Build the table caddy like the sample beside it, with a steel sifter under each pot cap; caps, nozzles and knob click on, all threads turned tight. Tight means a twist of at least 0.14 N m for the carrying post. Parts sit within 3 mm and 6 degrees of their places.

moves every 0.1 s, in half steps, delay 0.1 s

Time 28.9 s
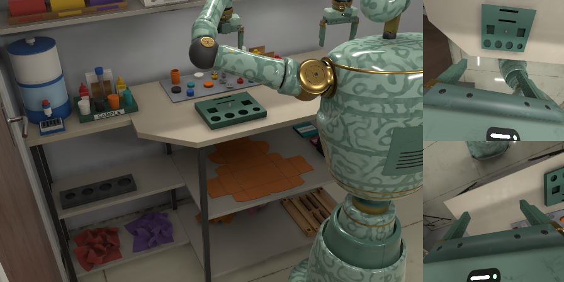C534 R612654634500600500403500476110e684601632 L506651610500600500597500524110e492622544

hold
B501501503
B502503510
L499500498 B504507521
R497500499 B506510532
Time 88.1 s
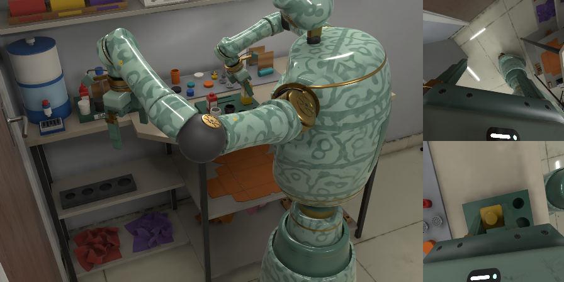C534 R531705638539591514536499407035e572639664 L447645473500600500539500592110e492615422

R501486502
R502482499
R502484499
R500488500
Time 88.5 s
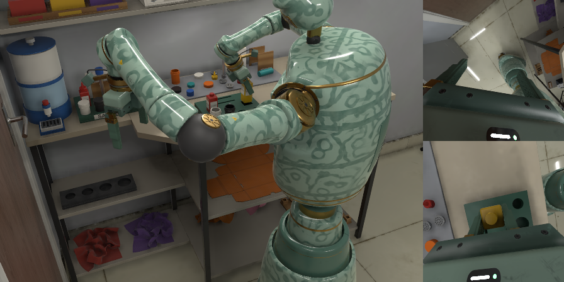C534 R531702638539591515536500407035e573637664 L447645473500600500539500592110e492615422

R500492500
hold
hold
hold
R500502500508498498500
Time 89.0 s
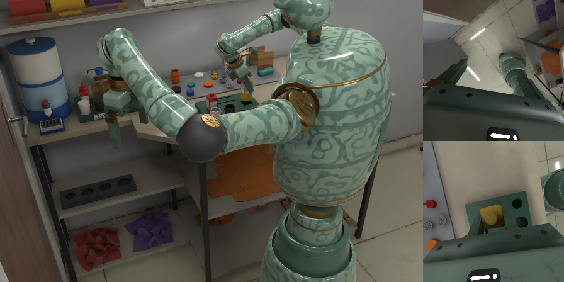C534 R531701638539591515536500407035e572636664 L447645473500600500539500592110e492615422

R499504498513498494500e478502495
R500504496515498493500
R501506497515498493500
R500508500
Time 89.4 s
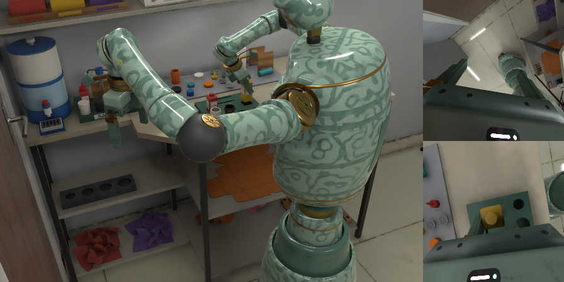C534 R531702638542588522537505407035e569636663 L447645473500600500539500592110e492615422

R499508498504500500500
R501506497
R500504496
R499502494498500501500
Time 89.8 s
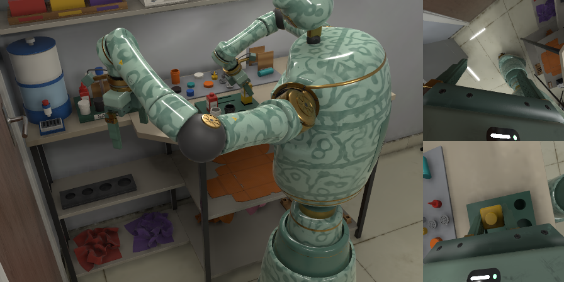C534 R531703638543586526538509408035e566637662 L447645473500600500539500592110e492615422

R500504496494500501500
R503506501489500505500
R503506505487500506500
R505508509489500505500
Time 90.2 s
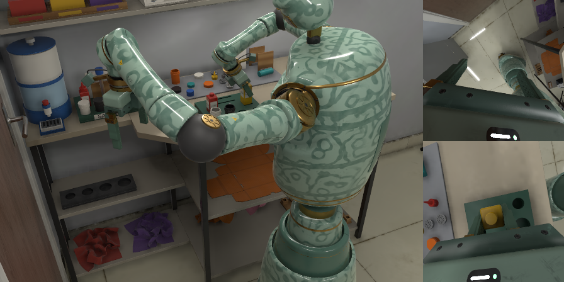C534 R530704637542588522538506407035e567638663 L447645473500600500539500592110e492615422

R505508509492500502500
hold
R504504502498500501500
hold
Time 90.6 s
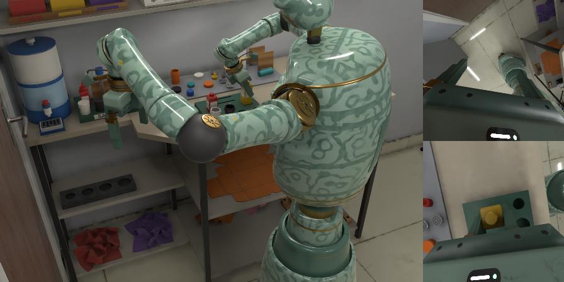C534 R531705638539590517538501407035e571639664 L447645473500600500539500592110e492615422

hold
R501496502
R501490502
R500484500
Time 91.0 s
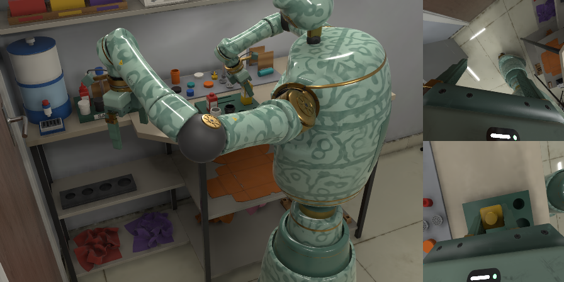C534 R531705638539591516538501407035e572639664 L447645473500600500539500592110e492615422

R502484499
hold
hold
R500498500
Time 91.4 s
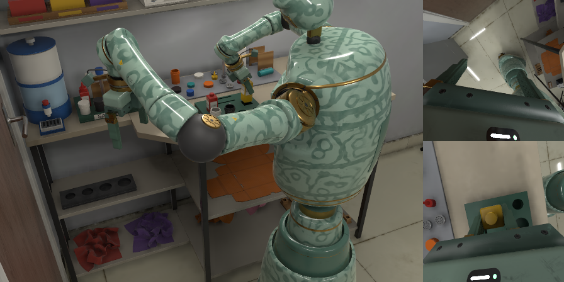C534 R531702638539591516538501407035e572638664 L447645473500600500539500592110e492615422

hold
hold
R500502500496502500500
R501506502489502502500
R503506501486500504500
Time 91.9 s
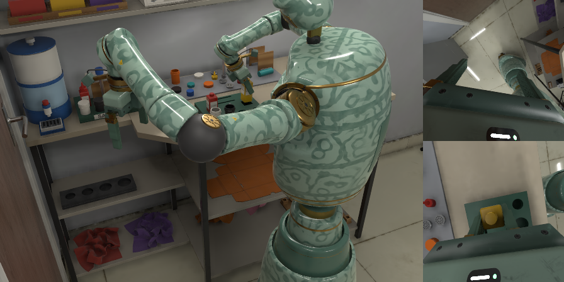C534 R531702638539591515537500407035e572638664 L447645473500600500539500592110e492615422

R504506502486500504500
R503508501
R502510499
R501508502
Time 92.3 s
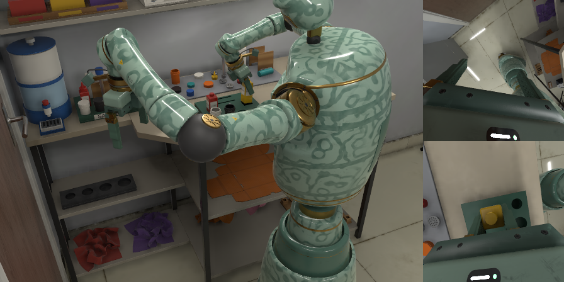C534 R531704639537592507537492407035e576640665 L447645473500600500539500592110e492615422

R503504505
R503502505502500499500
R502504503505500497500
R500504500510500496500
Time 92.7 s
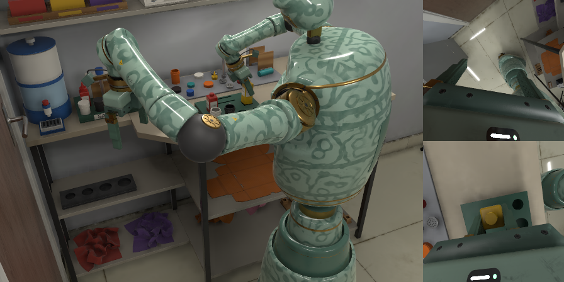C534 R532705639538592508537492407035e576640665 L447645473500600500539500592110e492615422

R500502496513500494500
R499502494513500494500
R499502494510500496500
hold
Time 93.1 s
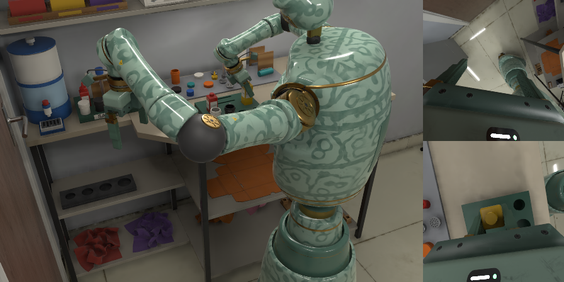C534 R531706639541590515537498407035e572640664 L447645473500600500539500592110e492615422

hold
hold
R500508500
R500514500
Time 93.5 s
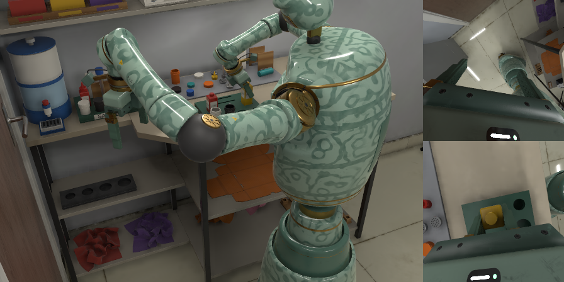C534 R531706638541590516537500407035e570639664 L447645473500600500539500592110e492615422

R502516499
R500512500
R500508500
R502504499500500500507
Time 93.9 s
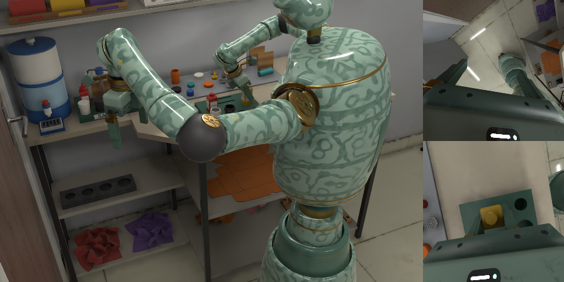C534 R531710638542589516537500407035e570641663 L447645473500600500539500592110e492615422

R502502499
hold
hold
R500496500
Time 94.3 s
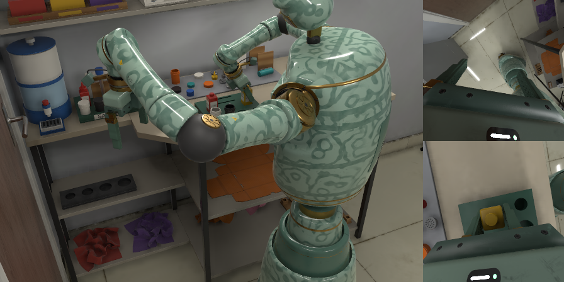C534 R531710638542589516537500407042e570642663 L447645473500600500539500592110e492615422

R500478500
R500456500
R499428498
R502412503500498500500
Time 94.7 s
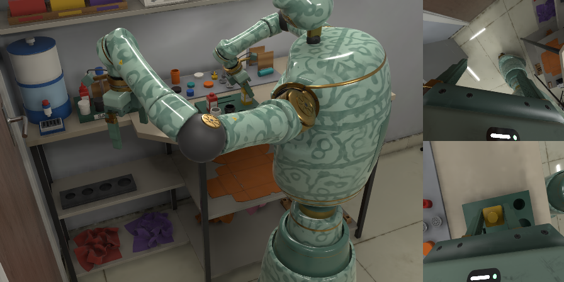C534 R531704638541589517537500407042e570639664 L447645473500600500539500592110e492615422

R510424524499488498500
R521450550499476498500
R527476568501468497500
R530492576501464497500
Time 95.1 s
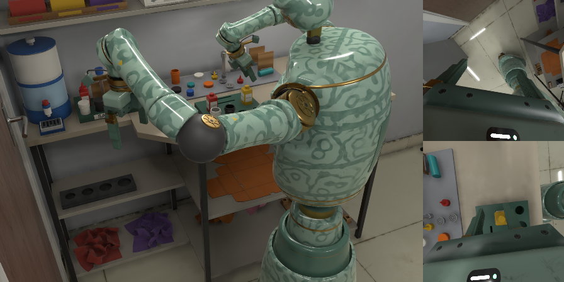C534 R534690645539590521548500412042e576631665 L447645473500600500539500592110e492615422

R530498576501462497500
R530498576502462499500
R530500576502462499500
R530500576501462497540
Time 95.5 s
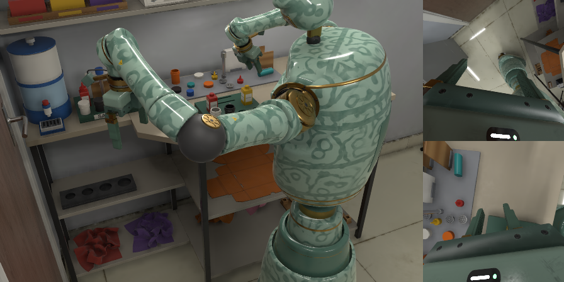C534 R540689662533589532570500428042e589634667 L447645473500600500539500592110e492615422

R528500577501462497540
R528498577502462499540
R530498576502462499514
R529500574500462500500
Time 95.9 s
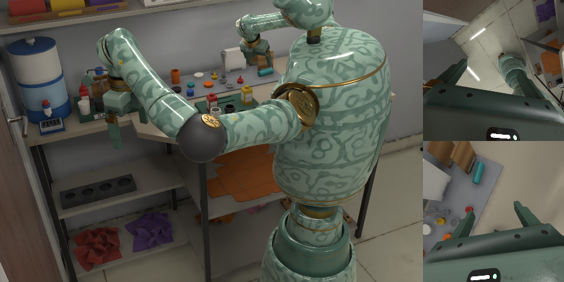C534 R545689678524588541587500450092e603637666 L447645473500600500539500592110e492615422

R529500574500462500500
R526500573500462500500
R526500573501462502500
R528500572501462502500
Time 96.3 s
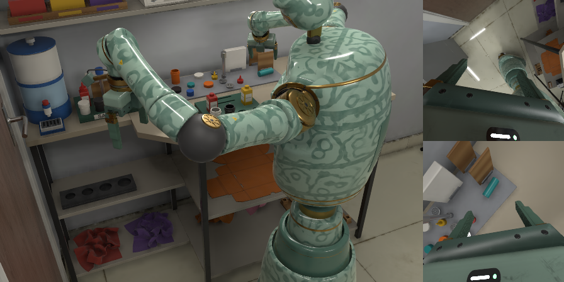C534 R551689694512588546597500475092e615637663 L447645473500600500539500592110e492615422

R528500572501462502500
R525500571500460500500
R525502571500460500500
R522502571501462502500e526506489
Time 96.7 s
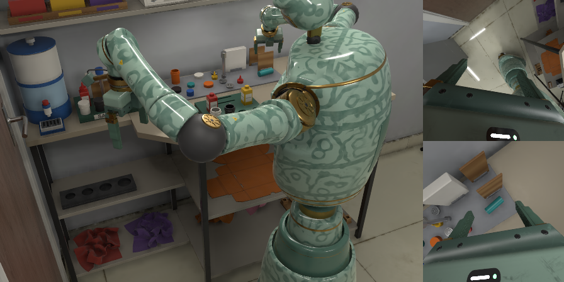C534 R556689710499587549600499503092e625636659 L447645473500600500539500592110e492615422

R508506570499464503500
R490510567499464503500
R482520555501470502500
R484524538501480502500
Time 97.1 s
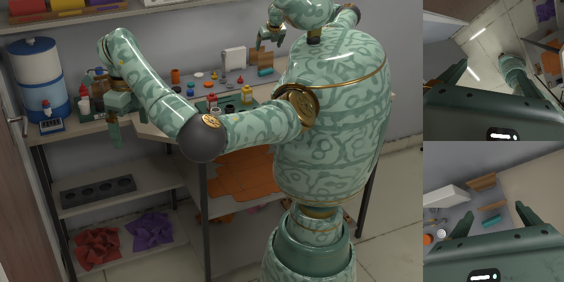C534 R557690724486587548596500529092e627637658 L447645473500600500539500592110e492615422

R488518519501490502500
hold
hold
hold
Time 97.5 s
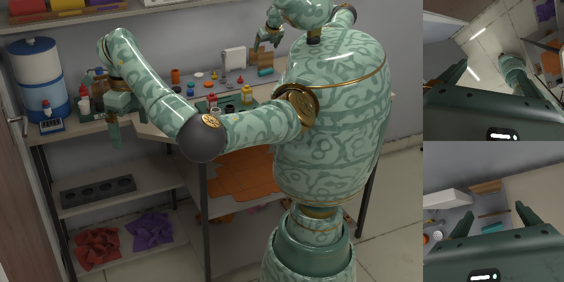C534 R555694728483586547594500535092e624637660 L447645473500600500539500592110e492615422

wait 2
R498506501498498501500
R499514503498496501500
R499528503
R500536500
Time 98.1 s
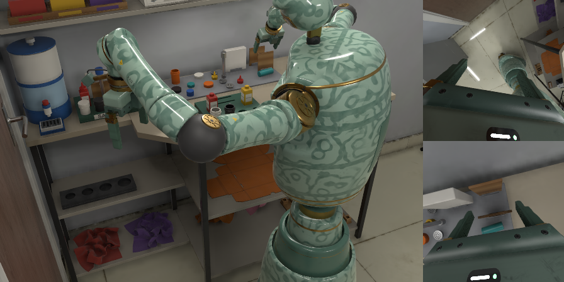C534 R555695728482587546593500537092e623637660 L447645473500600500539500592110e492615422

R499540498
R501540497
R502536499
R502530499
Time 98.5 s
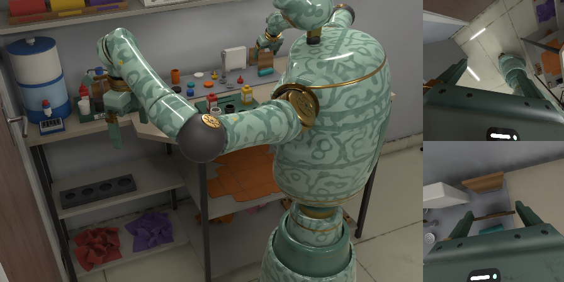C534 R555703728481587546593500537092e622638661 L447645473500600500539500592110e492615422

R500518500
R500508500
hold
hold
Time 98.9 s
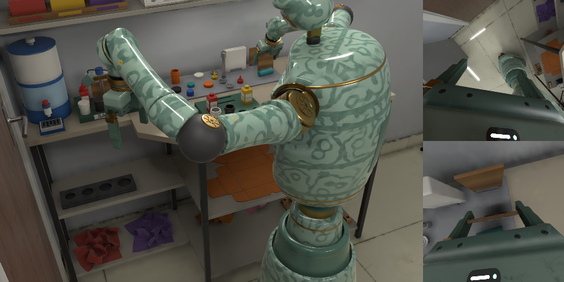C534 R555708728481587546593500537092e621638661 L447645473500600500539500592110e492615422

R502498499500500500460
R502498499500500500460
R500498500500500500460
R500500500500500500490
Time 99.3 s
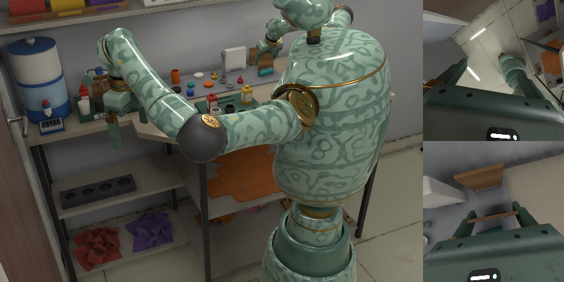C534 R555708728481587546593500537079e621638661 L447645473500600500539500592110e492615422

R500496500500500500490
R500480500500500500490
R496460493
R479448470
R463448443
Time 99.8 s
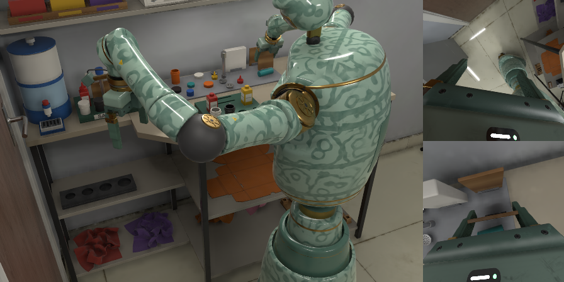C534 R554704728481587546593500537079e622638661 L447645473500600500539500592110e492615422

R448462424502500499500
R442478416
R438490411
R437494409
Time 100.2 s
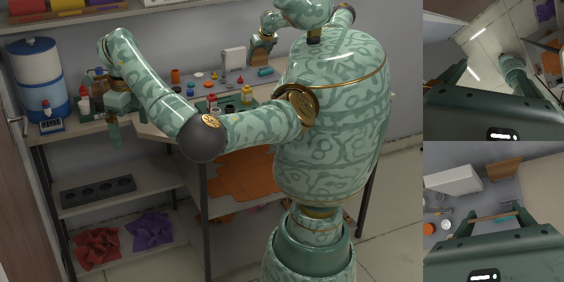C534 R545696714482586547593500537079e622637660 L447645473500600500539500592110e492615422

R437498409
R437500409500500500500
R437502409e446504519
R438506411e438500517
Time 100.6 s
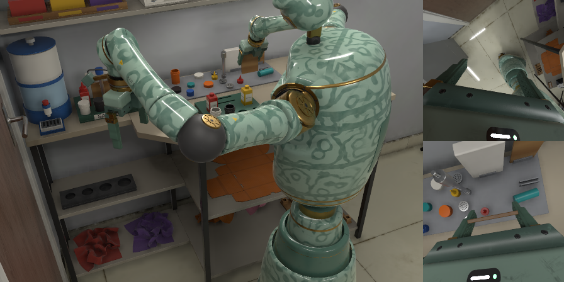C534 R532695694481586547593500537079e614638663 L447645473500600500539500592110e492615422

R438506411e429500515
R441508412e423502512
R438506411500500500500
R438506411
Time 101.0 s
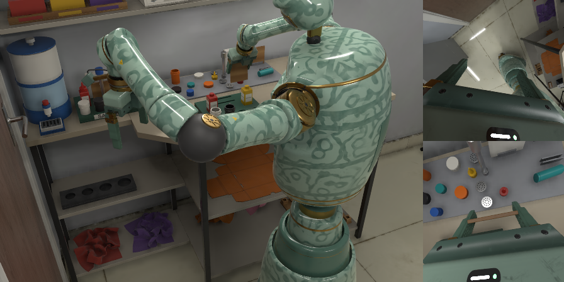C534 R519697675481587546593500537079e600638666 L447645473500600500539500592110e492615422

R438506411
R444508417
R457512437500498500500
R474516462
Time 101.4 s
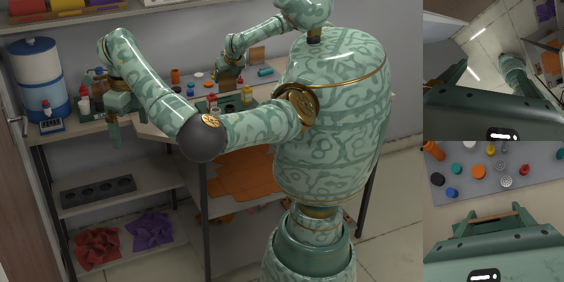C534 R507698657482587546593500536079e580639666 L447645473500600500539500592110e492615422

R490512483500500500500
hold
hold
hold
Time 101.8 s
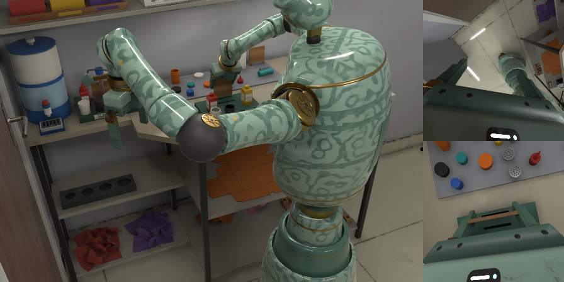C534 R503701651482587546593500537079e574641664 L447645473500600500539500592110e492615422

R500500500502500508500
R497502499507500515500
R497502499509500518500
R497502499508498516500
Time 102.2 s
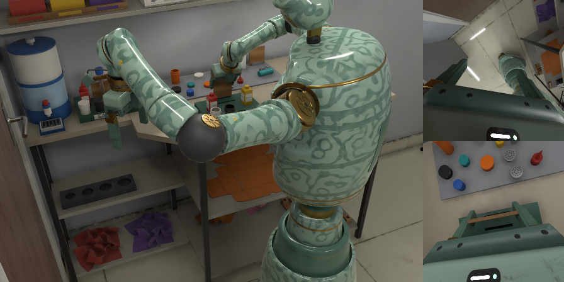C534 R503701651476584549593505537079e575641665 L447645473500600500539500592110e492615422

R500506500
R502510499
R501506502
hold
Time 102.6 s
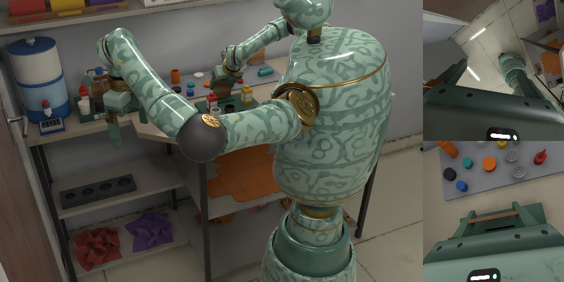C534 R503703651471581551592509538079e577643665 L447645473500600500539500592110e492615422

R502500503
R503500505
hold
R503502501503500498500
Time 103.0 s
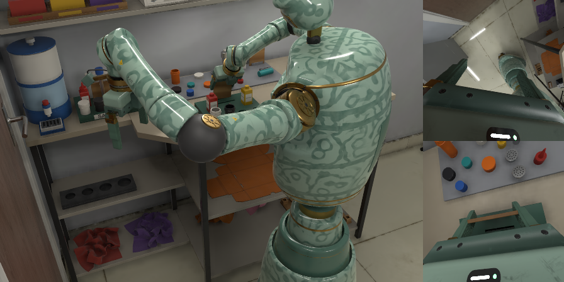C534 R503703652471582550592510538079e577643665 L447645473500600500539500592110e492615422

R500504500506500494500
R497506499505500490500
R494504499504500491500
R496504498505500492500
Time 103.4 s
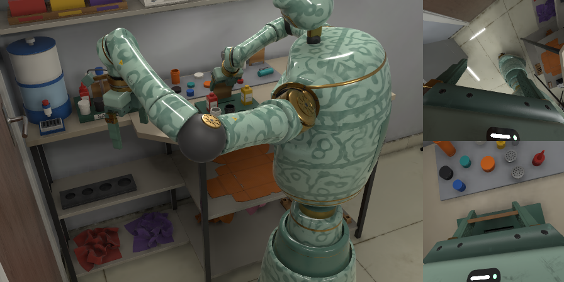C534 R503704651476582552593504538079e575643664 L447645473500600500539500592110e492615422

hold
R500502500
hold
hold
R500506500
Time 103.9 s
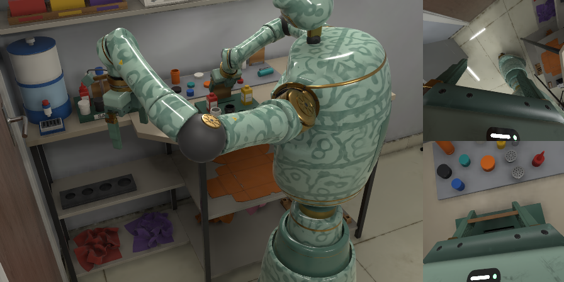C534 R502705651478581553593501538079e572644664 L447645473500600500539500592110e492615422

R500512500
R501514502
R501512502
R500508500
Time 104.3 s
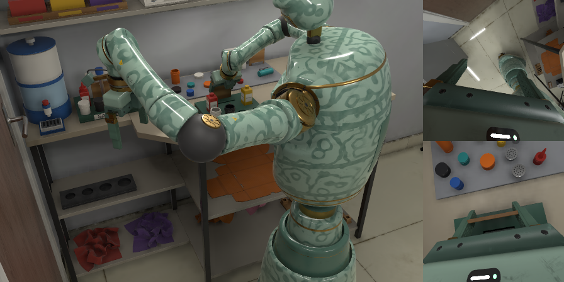C534 R502707651478581553593501538079e572645664 L447645473500600500539500592110e492615422

R500504500500500500510
R500502500500500500507
R501500502
hold
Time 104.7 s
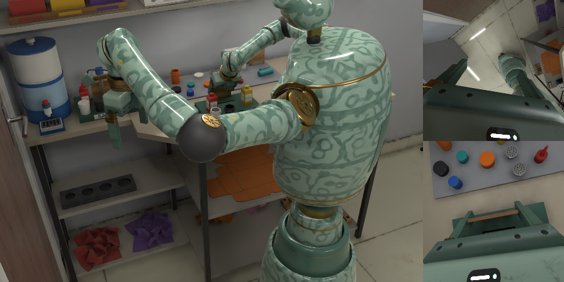C534 R502708651478582553593501538086e572645664 L447645473500600500539500592110e492615422

R502496499
R502480499
R500458500
R499430498e502460503
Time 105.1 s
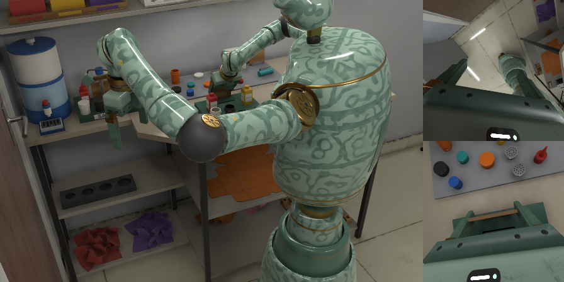C534 R502707651478582553593501538086e572645664 L447645473500600500539500592110e492615422

R504414491497502499500
R515424463493512497500
R527448434488524496500
R536474417485530495500
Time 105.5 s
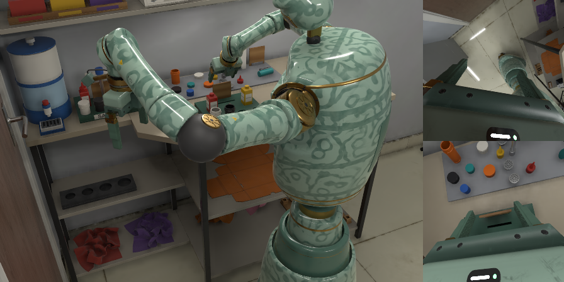C534 R504692648480583552594501535086e572636664 L447645473500600500539500592110e492615422

R540488419483532496500
R545496447483532496500
R547498485482534497500
R549502531480534498500
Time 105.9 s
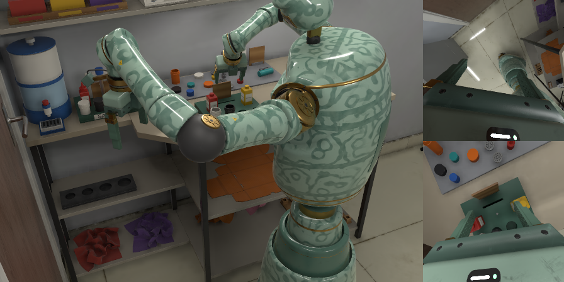C534 R512688633492589545599501514086e565628662 L447645473500600500539500592110e492615422

R549504564480534498500
R547508581481532500500
R547512584482532502460
R547516584483532503460
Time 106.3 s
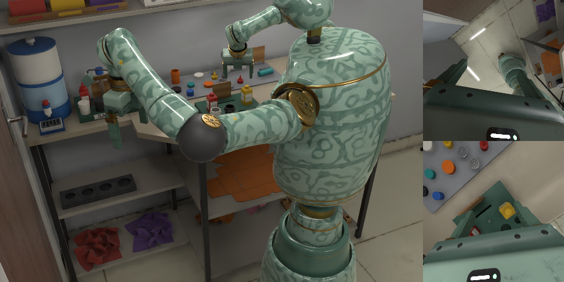C534 R522689645503594533599501489086e581630666 L447645473500600500539500592110e492615422

R547520584482532504460
R545520585483532506489
R545520585483532506500
R542520584485532507500
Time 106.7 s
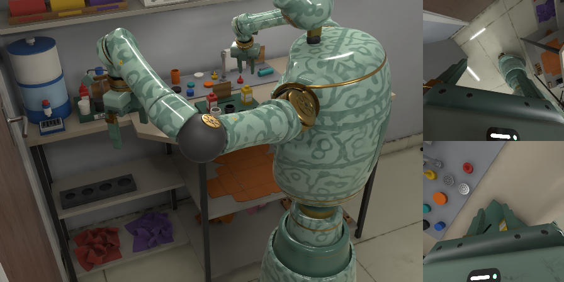C534 R531693663506598518594501467039e599635666 L447645473500600500539500592110e492615422

R542520584485532507500
R542520584485532509500
R542520584486532511500
R541522585486532511500
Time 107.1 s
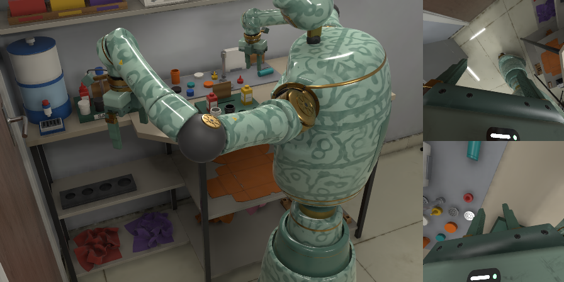C534 R539697681503600505584500446039e609637665 L447645473500600500539500592110e492615422

R539524586488532512500
R539520586488532512500
R541514585489532513500
R547514577491532515500
